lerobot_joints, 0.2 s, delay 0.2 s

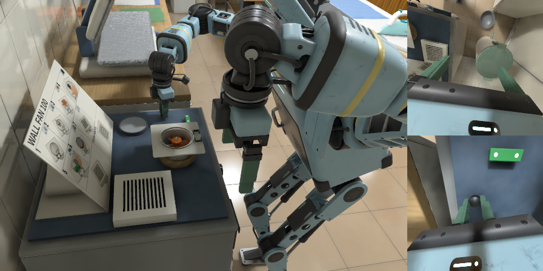R joints 116 51 -102 110 -93 80 -135, 468 -247 886, -1 -1 -100, -26 96 0, 24. L joints 20 129 26 94 131 -102 20, 391 425 1250, 0 0 -100, 0 100 0, 110. Torso joints 423. Base. Camera 532 822 1630, -16 -76 -62, -98 17 4
{"right_j1.pos": 115.8, "right_j2.pos": 50.7, "right_j3.pos": -101.9, "right_j4.pos": 110.4, "right_j5.pos": -93.2, "right_j6.pos": 79.9, "right_j7.pos": -135.4, "right_grip.pos": 22, "left_j1.pos": 20.1, "left_j2.pos": 128.9, "left_j3.pos": 25.8, "left_j4.pos": 94.0, "left_j5.pos": 131.1, "left_j6.pos": -102.5, "left_j7.pos": 19.5, "left_grip.pos": 100, "t1.pos": 422.5, "forward.pos": 0.0, "left.pos": 0.0, "turn_left.pos": 0.0}

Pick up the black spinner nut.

{"right_j1.pos": 122.8, "right_j2.pos": 47.6, "right_j3.pos": -97.4, "right_j4.pos": 111.7, "right_j5.pos": -85.4, "right_j6.pos": 86.8, "right_j7.pos": -140.3, "right_grip.pos": 0, "left_j1.pos": 20.0, "left_j2.pos": 128.9, "left_j3.pos": 25.7, "left_j4.pos": 93.9, "left_j5.pos": 131.1, "left_j6.pos": -102.4, "left_j7.pos": 19.4, "left_grip.pos": 100, "t1.pos": 422.7, "forward.pos": 0.0, "left.pos": 0.0, "turn_left.pos": 0.0}
